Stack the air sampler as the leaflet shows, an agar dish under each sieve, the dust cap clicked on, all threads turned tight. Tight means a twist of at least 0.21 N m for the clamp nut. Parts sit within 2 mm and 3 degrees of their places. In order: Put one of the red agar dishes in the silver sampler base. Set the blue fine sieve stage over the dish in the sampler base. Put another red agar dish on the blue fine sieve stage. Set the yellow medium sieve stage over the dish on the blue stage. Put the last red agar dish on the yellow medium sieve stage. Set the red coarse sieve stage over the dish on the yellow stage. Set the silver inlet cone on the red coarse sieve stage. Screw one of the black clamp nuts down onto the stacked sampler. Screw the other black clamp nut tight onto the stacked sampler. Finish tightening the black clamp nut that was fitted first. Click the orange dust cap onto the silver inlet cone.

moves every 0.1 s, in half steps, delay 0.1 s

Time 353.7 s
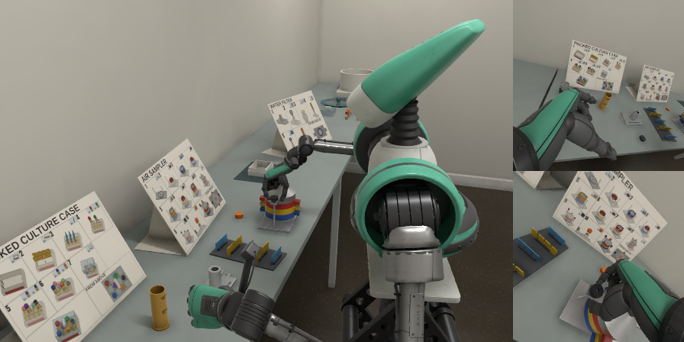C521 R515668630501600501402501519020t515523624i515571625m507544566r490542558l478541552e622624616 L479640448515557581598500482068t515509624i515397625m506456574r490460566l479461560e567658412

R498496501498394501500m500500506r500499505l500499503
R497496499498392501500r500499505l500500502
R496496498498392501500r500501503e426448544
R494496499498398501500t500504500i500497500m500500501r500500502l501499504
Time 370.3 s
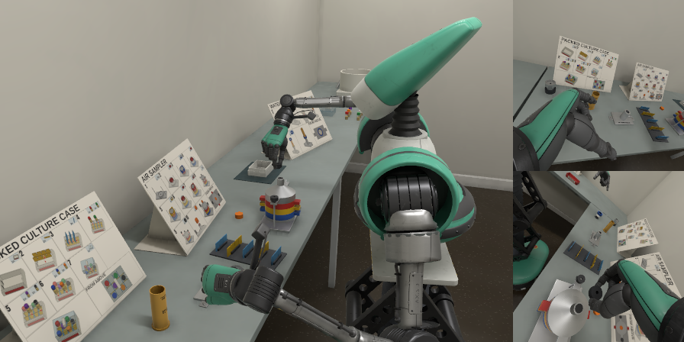C521 R518644646500600500454500411012t515527624i515563625m506545563r489543556l478542551e606589646 L484640466515557581598500481068t515509624i515397625m506456574r490460566l479461560e571658428

R519504553502462499500
R519508553502464499500
R517510551502464499500
R517512547502464499500
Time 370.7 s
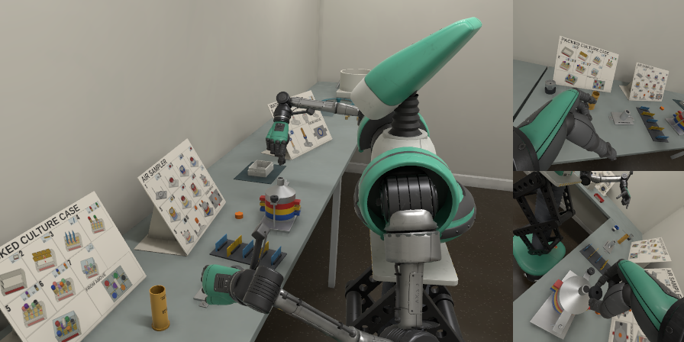C521 R522645657499600499480499402012t515527624i515563625m506545563r489543556l478542551e598600647 L484640466515557581598500481068t515509624i515397625m506456574r490460566l479461560e571658428

R516516542502464499500
R514522539502464499500e453506495
R512530535502466499500e460482498
R510536532503466501500e463476499
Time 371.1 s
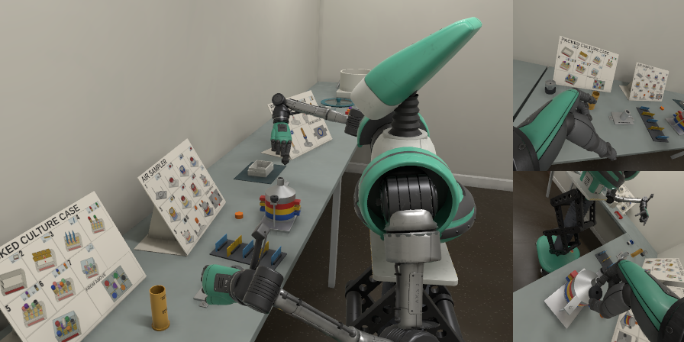C521 R525648666499600499507499400012t515527624i515563625m506545563r489543556l478542551e588605646 L484640466515557581598500481068t515509624i515397625m506456574r490460566l479461560e571658428

R507542522503472501500e472488497
R504546509502480499500e478502496
R502540503502488499500
R501526502
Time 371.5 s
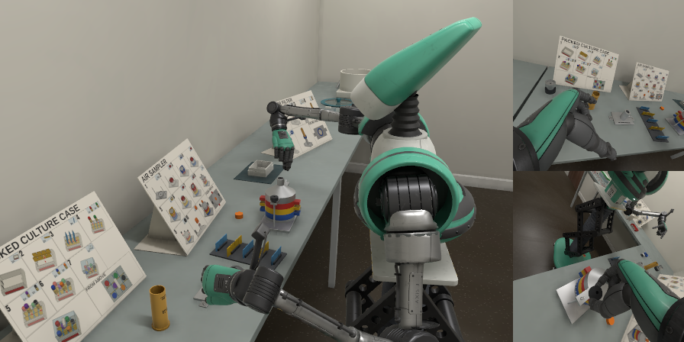C521 R527656671500600499528499404012t515527624i515563625m506545563r489543556l478542551e582603645 L484640466515557581598500481068t515509624i515397625m506456574r490460566l479461560e571658428

R500512500
hold
hold
R498500501
R499506503
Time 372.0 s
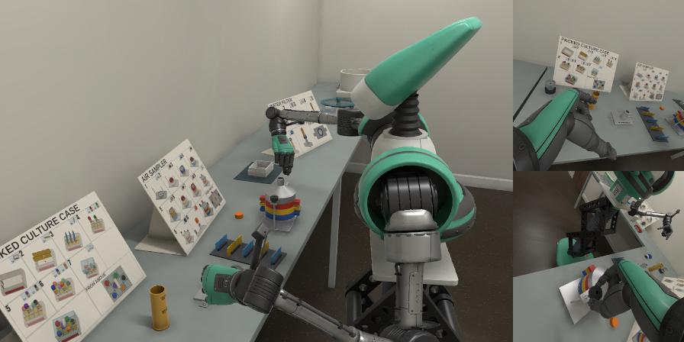C521 R527660671500600500530500405012t515527624i515563625m506545563r489543556l478542551e581604645 L484640466515557581598500481068t515509624i515397625m506456574r490460566l479461560e571658429

R499518503
R499530503
R500528500
R500518500
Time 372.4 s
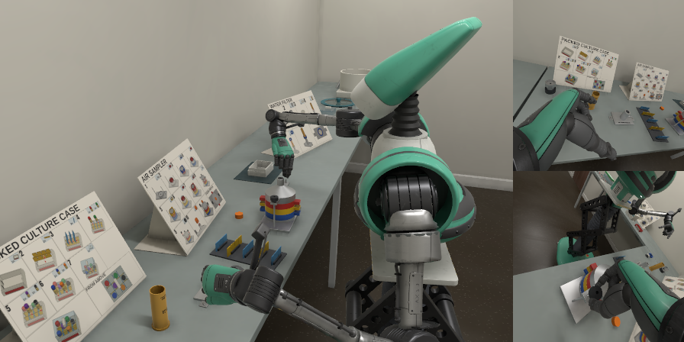C521 R526664672500600500530500405012t515527624i515563625m506545563r489543556l478542551e579605644 L484640466515557581598500481068t515509624i515397625m506456574r490460566l479461560e571658429

R500508500
hold
hold
hold
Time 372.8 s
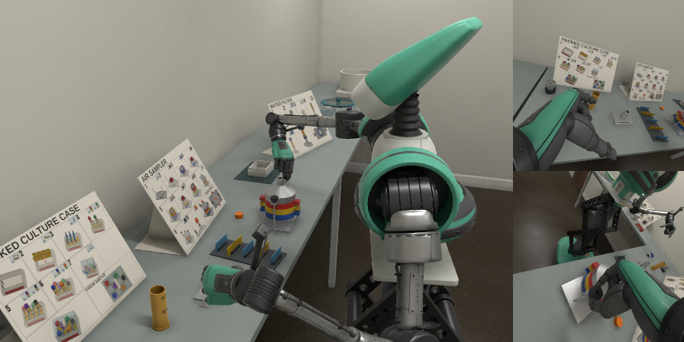C521 R527666672500600500530500405012t515527624i515563625m506545563r489543556l478542551e579606644 L484640465515557581598500481068t515509624i515397625m506456574r490460566l479461560e571658428

R500500500
R500496500
R498496501
R497496499
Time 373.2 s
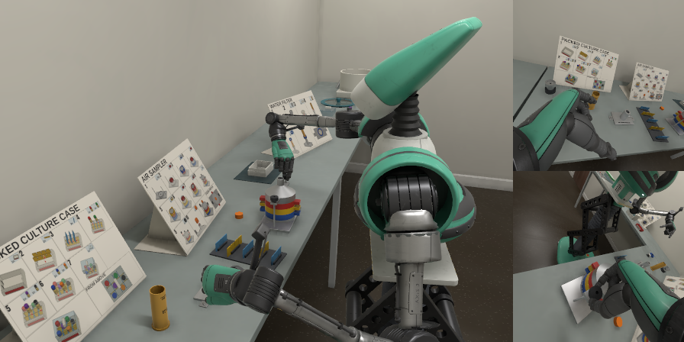C521 R527665672500600500530500405012t515527624i515563625m506545563r489543556l478542551e579606644 L484640466515557581598500481068t515509624i515397625m506456574r490460566l479461560e571658428

hold
R499500498
R500504500
R500508500
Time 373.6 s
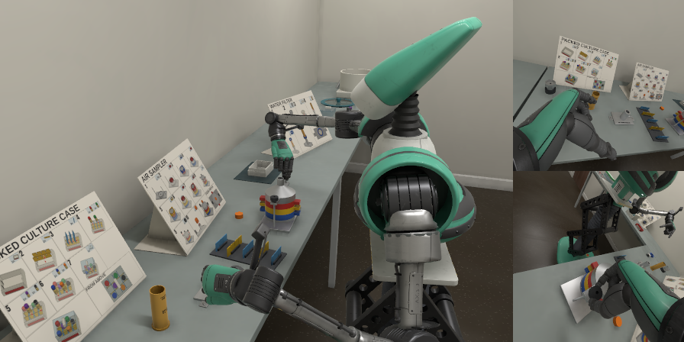C521 R526665672500600500530500405012t515527624i515563625m506545563r489543556l478542551e579606644 L484640465515557581598500481068t515509624i515397625m506456574r490460566l479461560e571658429

R500506500t500516496i502487497
hold
hold
Rt501514496i503484495
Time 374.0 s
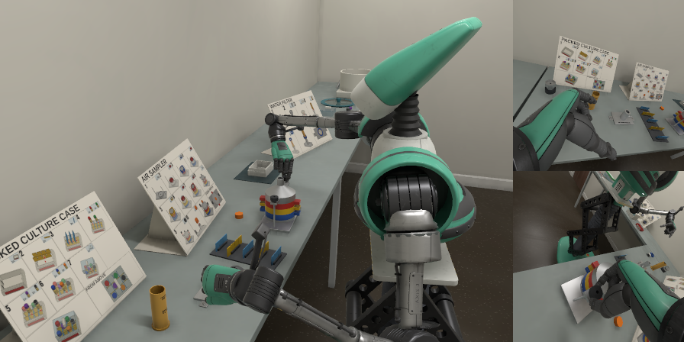C521 R526666672500600500530500405011t514528624i515564626m506545563r489543556l478542551e579606644 L484640466515557581598500481068t515509624i515397625m506456574r490460566l479461560e571658428

hold
hold
R500504500
R498508501
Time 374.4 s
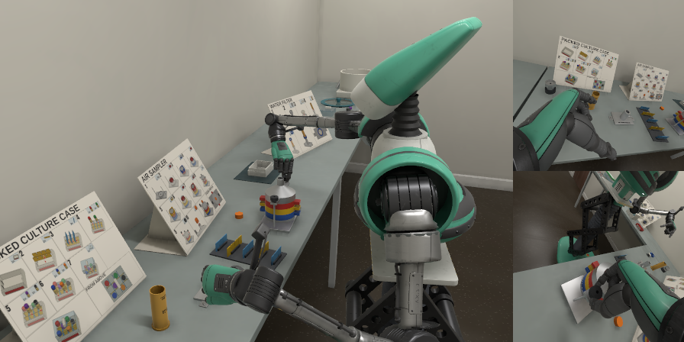C521 R526667672500600500530500405011t514528624i516564626m506545563r489543556l478542551e579606644 L484640465515557581598500481068t515509624i515397625m506456574r490460566l479461560e571658429

R498508501
R500508500
hold
R498502501500508500500
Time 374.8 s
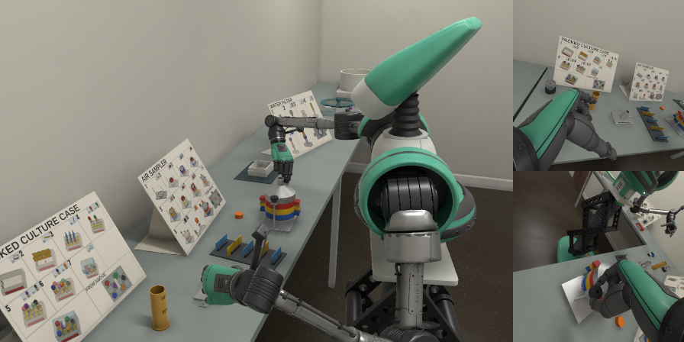C521 R526668671500600500530500405011t514529624i516564626m506545563r489543556l478542551e578607644 L484640465515557581598500481068t515509624i515397625m506456574r490460566l479461560e571658428

R499502503500542500500
R498500504502578499500
R499500506500596500500t502513496i501485495
R499498506501600502500
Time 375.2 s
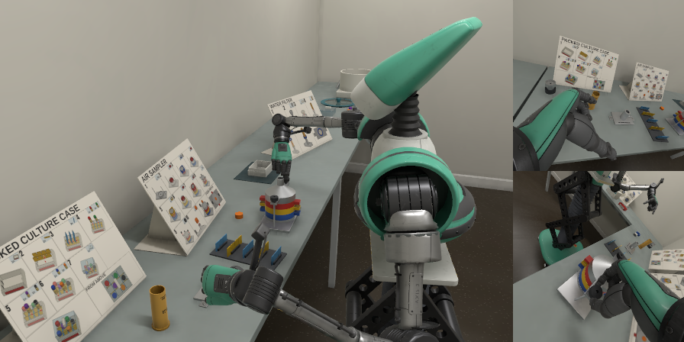C521 R526668671501600500492500400011t514529624i516564626m506545563r489543556l478542551e585606645 L484640465515557581598500481068t515509624i515397625m506456574r490460566l479461560e571658429

R497496507501602502500
R497496507499602503500
R497496507499602503500e585432491
R498496508499602503500
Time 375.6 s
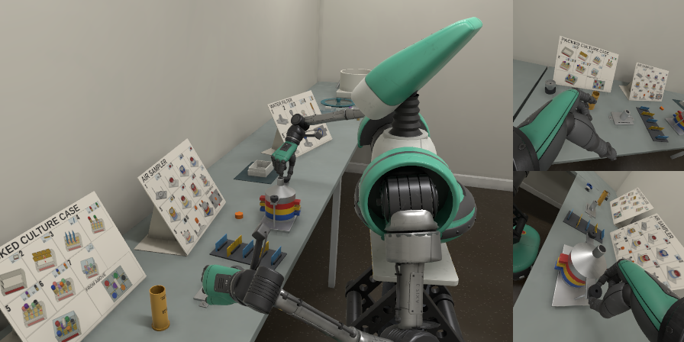C521 R526669671501600500428501431011t517529624i515565626m506545563r489543556l478542551e604595646 L484640465515557581598500481068t515509624i515397625m506456574r490460566l479461560e571658428

R498496508499600503500
R500496507501594502500
R497496507501564502500
hold
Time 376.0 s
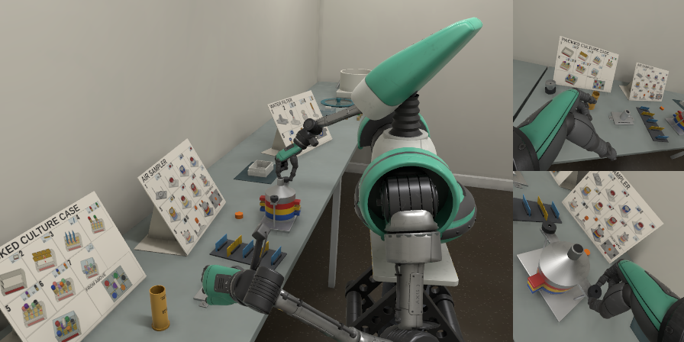C521 R526669671501600500400501495011t517528624i515563625m506545563r489543556l478542551e617581642 L484640465515557581598500481068t515509624i515397625m506456574r490460566l479461560e571658428

R497496507501506502500t497514496
hold
R499494506501502502500
R498496504501514502500
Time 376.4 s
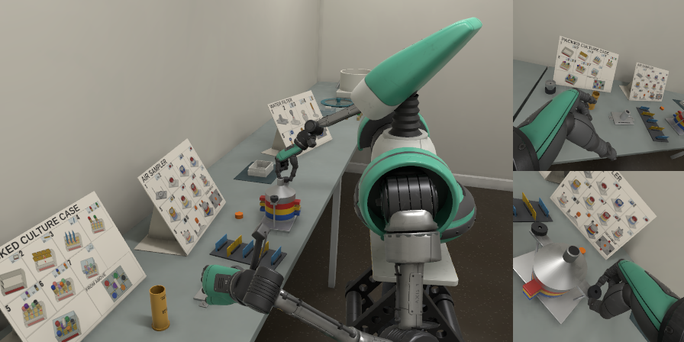C521 R526669671500600500400500497012t517527624i515563625m506545562r489543556l478542551e617580642 L484640465515557581598500481068t515509624i515397625m506456574r490460566l479461560e571658428

R499496503501528502500
R500496500503534501500
R499498498502536499500
R497496499501536502500
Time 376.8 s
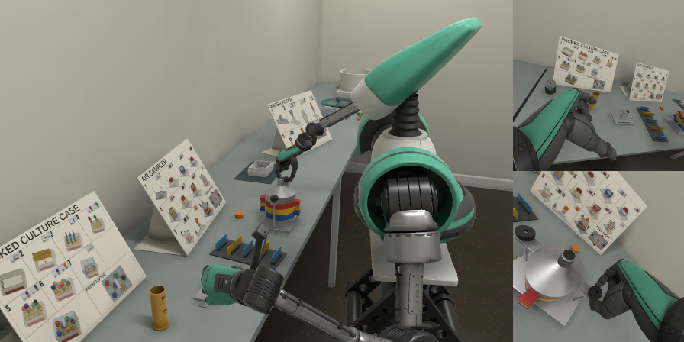C521 R526669671500600500401500517011t514527624i515563625m506545562r489543556l478542551e616575641 L484640465515557581598500481068t515509624i515397625m506456574r490460566l479461560e571658428

R496496498501534502500e444430485
R495496496501528502500e437436482
R496498493498520501500
R498498494498518501500t503515496
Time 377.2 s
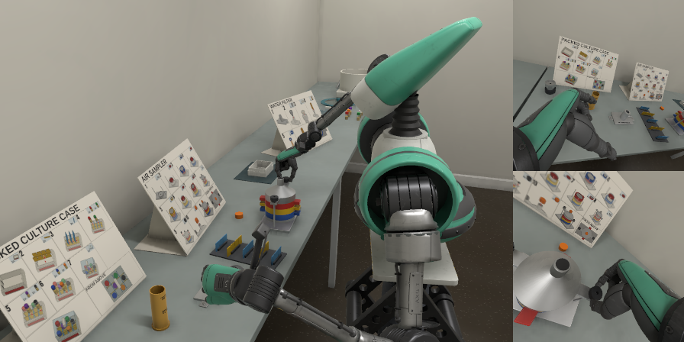C521 R527669670500600501408500539012t512527624i515563625m506545562r489543556l478542551e605562638 L484640466515557581598500481068t515509624i515397625m506456574r490460566l479461560e571658429

R499498496498520501500
R501498497500522500500t506515497
R501498497500522500500
R499498496500522500500
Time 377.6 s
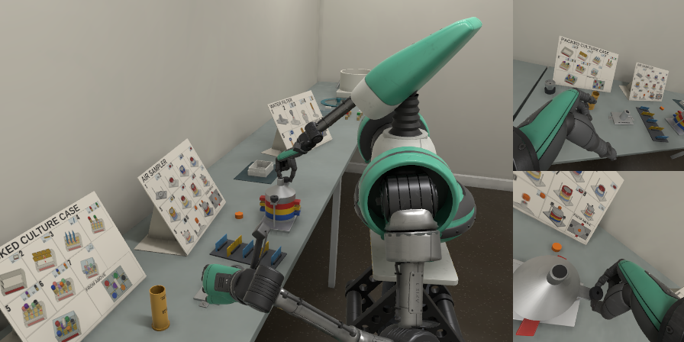C521 R527669670500600500414500551011t512528624i515563625m506545562r489543556l478542551e610565639 L484640466515557581598500481068t515509624i515397625m506456574r490460566l479461560e571658429

R499500496498520501500
R499500496498520501500
R501500494500526500500t506515496
R502502492500554500500
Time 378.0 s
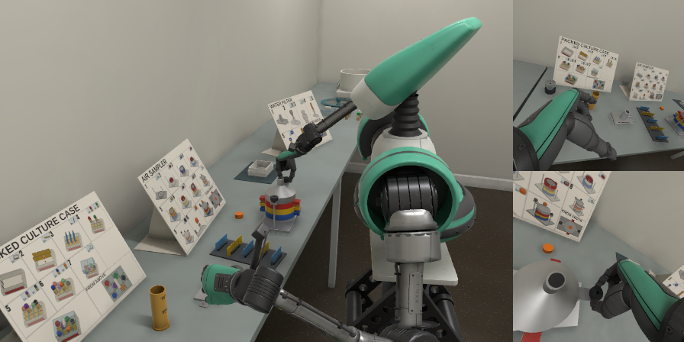C521 R527669670500600501424499565011t512528624i515564625m506545562r489543556l478542551e613569640 L484640466515557581598500481068t515509624i515397625m506456574r490460566l479461560e571658428

R501502490498584501500e490544517
R499502488498598501500e474558522
R501502487497600499500t505512497
R503504486497602499500
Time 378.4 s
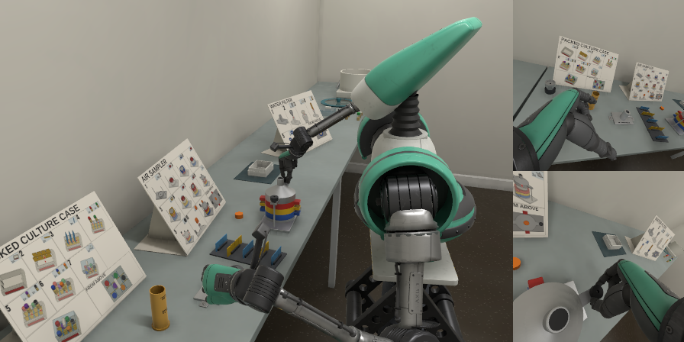C521 R526669670499600501471499596010t513530624i515566626m506545563r489543556l478542551e611577643 L484640466515557580598500481068t515509624i515397625m506456574r490460566l479461560e571658428

R502504484497596499500
R502504484496560498500
R502504484498522497500t502509497
hold
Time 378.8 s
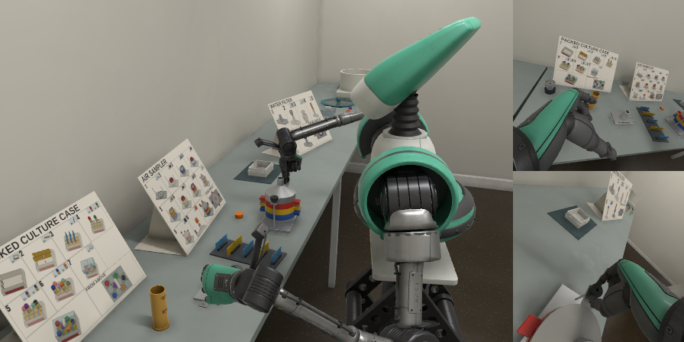C521 R527668670499600502526499597009t518532624i515567626m506545563r489543556l478542551e603595647 L484640466515557580598500481068t515509624i515397625m506456574r490460566l479461560e571658429

Rt499508498
R501502490t498505499i502486497
R498500497t499502499i500495499
R496496505496490498500t500499500i500501500
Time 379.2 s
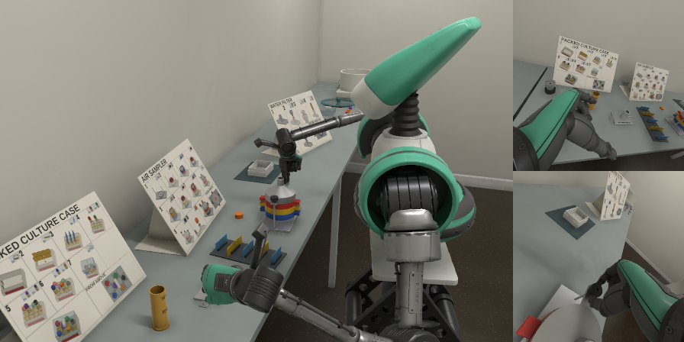C521 R526668670500600502526498597010t518531624i515568626m506545563r489543556l478542551e603596647 L484640466515557581598500481068t515509624i515397625m506456574r490460566l479461560e571658429

R496496505497454499500
R498496504500414500500t501499500i500502500
R500496500500392500500t501499500i500503500
R502496499499388498500t499496500i500505500m500500502r500499501l500499501
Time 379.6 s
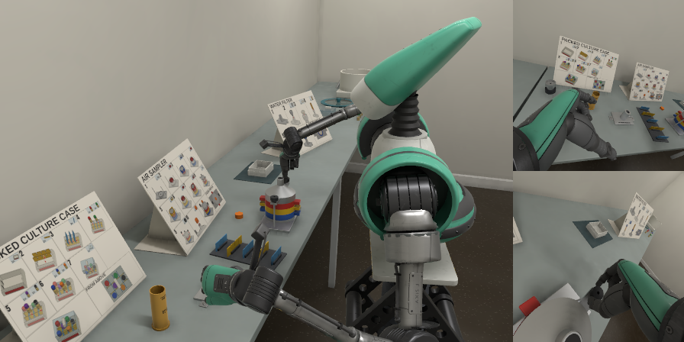C521 R526668671500600501483499599014t519528624i514569626m506545563r489543556l478542551e607585645 L484640465515557581598500481068t515509624i515397625m506456574r490460566l479461560e571658428

R502498499499392498500t497495500i500503500m500499506l500500503
R502498499499398498500t496494500i501501499m500498507r500498506l500499504
R500498500500424500500t497497500i500499499m500499507r500499504l501497504
R497496502501456502500m500500505r500499506l501498505
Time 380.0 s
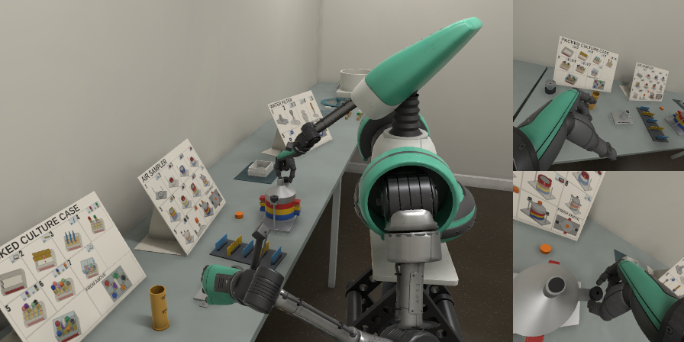C521 R526668670501600500420501560021t516522624i515572625m506543569r490541560l478541554e611568640 L484640466515557581598500481068t515509624i515397625m506456574r490460566l479461560e571658428

R498498501501476502500i500499500m500501504r500499505
R499498498500482500500m500500502
R498500497497480499500l501500502e467472491
R498498501500480500500m500500501r500500501e477484494
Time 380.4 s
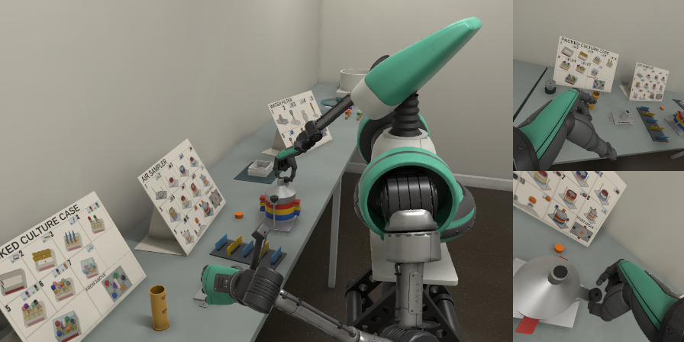C521 R526668670500600500410500544021t515522624i515572625m507543574r490540565l478539559e607562638 L484640466515557581598500481068t515509624i515397625m506456574r490460566l479461560e571658429

R503496508501484502500e521516505
R506500506500484500500e556550515
R504502499498482501500
R502504496500480500500
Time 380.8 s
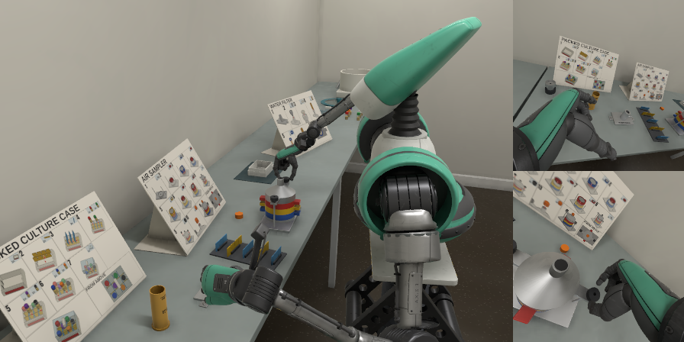C521 R526668671500600500405500531021t515522624i515572625m507543574r490540566l479539560e610565639 L484640465515557581598500481068t515509624i515397625m506456574r490460566l479461560e571658428

R502500499499480498500
R502502499499478498500
R503502501499462498500
R502502499500444500500
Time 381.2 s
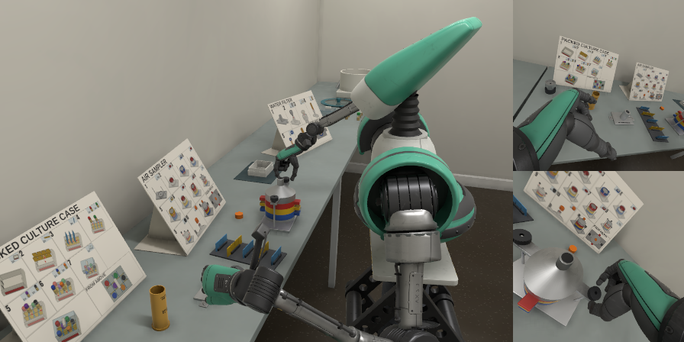C521 R526668670500600500401500515021t515522624i515572625m507543574r490540566l479539560e617574641 L484640465515557581598500481068t515509624i515397625m506456574r490460566l479461560e571658429

R499500498500432500500
R500500500500418500500
R498500501500402500500
R497498499501390502500
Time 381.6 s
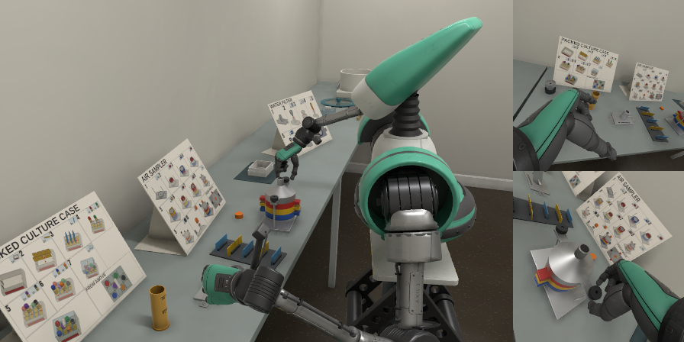C521 R526668670500600500408500461021t515522624i515572625m507543574r490540566l479539560e616586644 L484640466515557581598500481068t515509624i515397625m506456574r490460566l479461560e571658429

R497500499501388502500
R501502502502388499500t500504500i500495500
R504504502501390497500
R503504501501422497500t500504500i500495500
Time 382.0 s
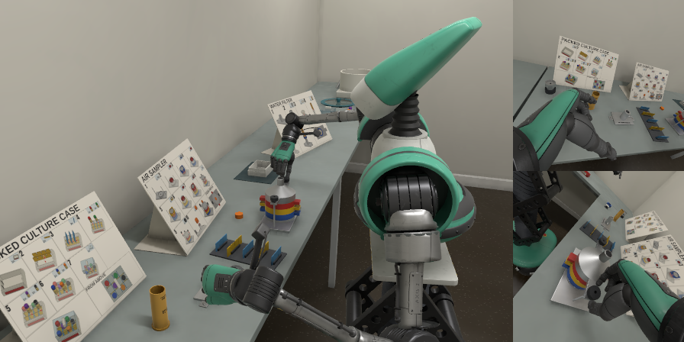C521 R526668671498600500465499406018t515524624i515569625m507543574r490540566l479539560e599599647 L484640466515557581598500481068t515509624i515397625m506456574r490460566l479461560e571658428

Rt500504500i500497500
R503500501503524498500t501505499i501494499l500500499
R503498501502574499500t502518495i503482494m500500497r500500498l500500498
R503496501500604500500t503528490i505473489r500500497l501500497
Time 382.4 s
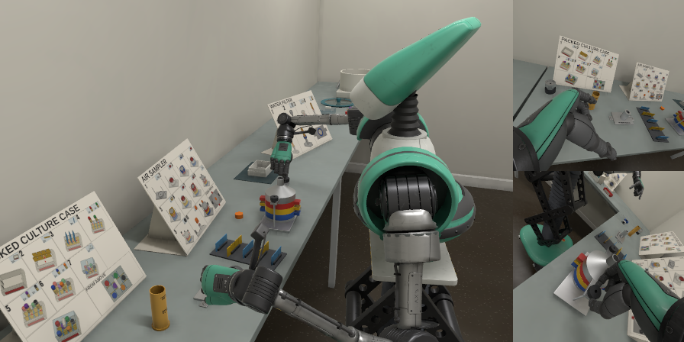C521 R526668671499600500474500403012t515527624i516565625m507543574r490540566l479539559e591603646 L484640466516557581598500481068t515509624i515397625m506456574r490460566l479461560e571658429

R503496501500612500500m500500497r500500497
R502494499500614500500i504475490m500500497r500500497l501500497
R502494499498614501500t504523492i504478491m500500497r500500497
R502496499499602503500t504520494i503481493m500500497r500500497l500500498
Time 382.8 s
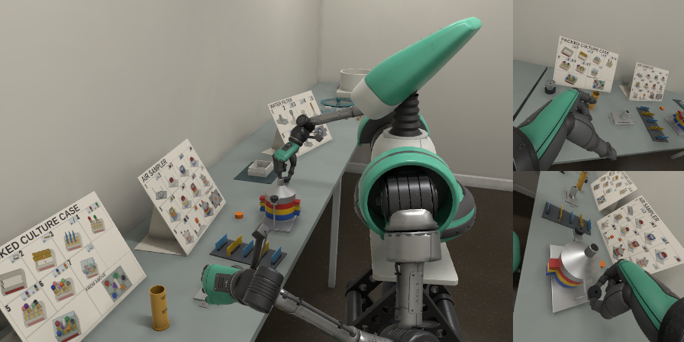C521 R526669671501600500412501452010t513528624i515563625m507544570r490540562l479539556e610590645 L484640466515557581598500481068t515509624i515397625m506456574r490460566l479461560e571658429

R502496499501584502500t504515496i502486496m500500497r500501497l500500498
R502494499501574502500t504510498i501491498m500500497l500501498
R499494498501562502500t504506499i501494499m500500497r500501497l500501498
R496494498501544502500t503504500i501495499r500501498
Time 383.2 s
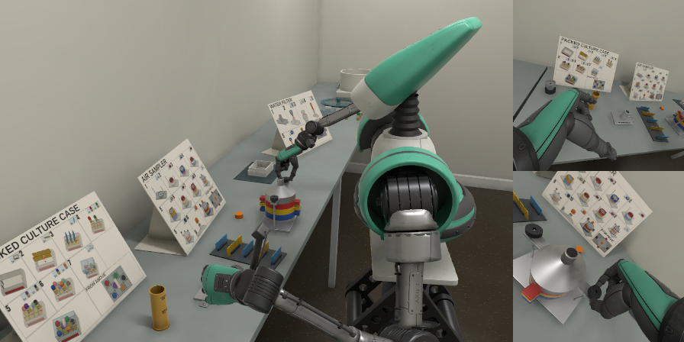C521 R527669671500600500401500511011t514528624i515564625m507544566r490541559l479540553e617577642 L484640466515557581598500481068t515509624i515397625m506456574r490460566l479461560e571658429

R495494496501530502500t502503499i500496499m500501499r500501499l500501500e467450491
R496494498501526502500t502503499i500498499m500501501r500501501e461448488
R495496496501526502500t502502499i500499499m500500503r500500503l500500502e461456488
R497500495500526500500t502505499m499499504r500499503l501499503e491488497
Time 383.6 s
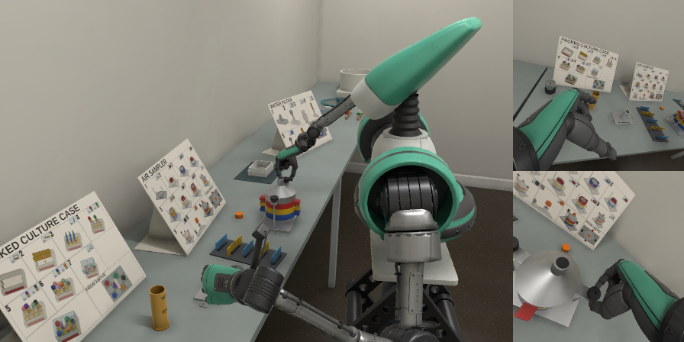C521 R527668671500600500406500534013t515526624i515564625m507544565r490542558l478541553e610566639 L484640466515557581598500481068t515509624i515397625m506456574r490460566l479461560e571658429

R499500496498526501500t503509498i501495499e522518504
R501498502498528501500t503517496i502488497m500500501l501500500
R501500502500534500500t504525492i504479493m500501498r500501499l500501498
R503502501500558500500t504526491i504477491m500500497r500501498
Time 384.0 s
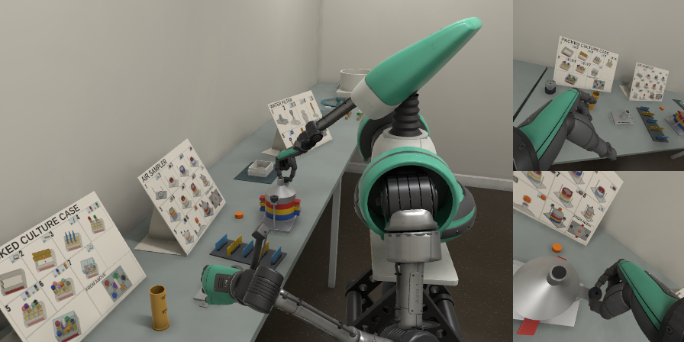C521 R527668670500600500416500555011t515528624i516563625m506544568r490541560l479540554e613568640 L484640466515557581598500481068t515509624i515397625m506456574r490460566l479461560e571658429

R502502499498584501500t503522493i502480493m500500497r500501497l500500498
R500502500498600501500t503520494i501481493m500500497l500501498
R502504499500608500500t503518495i501483494m500501498r499501498
R503504501499612498500t503514496i502487496r499501498l500501499
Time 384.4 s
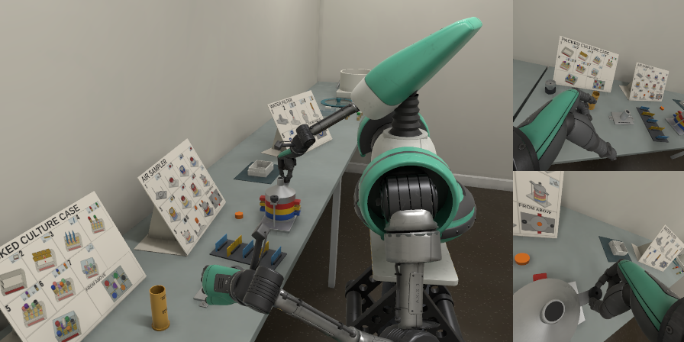C521 R526668670499600500460500591011t515528624i515563625m506544564r490542557l478541552e613576642 L484640465515557581598500481068t515509624i515397625m506456574r490460566l479461560e571658429

R504504499499612498500t502510498i501491498m500501499
R503506498498580497500t501505499i501496499r501500500
R502506496498534497500t499500500i500500499m500499501r501499501
R502504496499476498500t499499500i500501500m500499501
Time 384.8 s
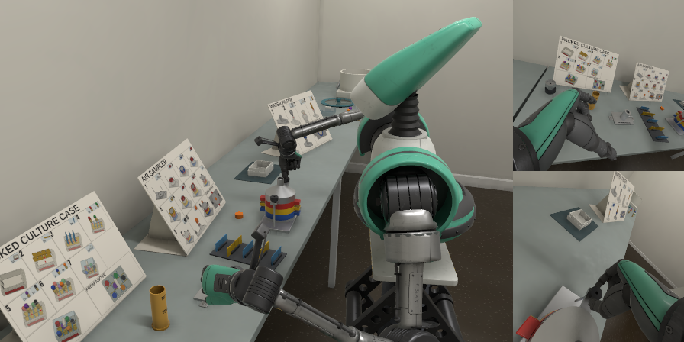C521 R526668671499600501524500597012t516527624i515564625m506545563r490543556l478542551e604594646 L484640466515557581598500481068t515509624i515397625m506456574r490460566l479461560e571658429

R502504499499424498500t500499500i500501500
R502500499501396497500t500498500i500501500
R501496497502390499500t500496500i500503500
R501496497500394500500t499496500i500505500m500499505r500499504l500499501
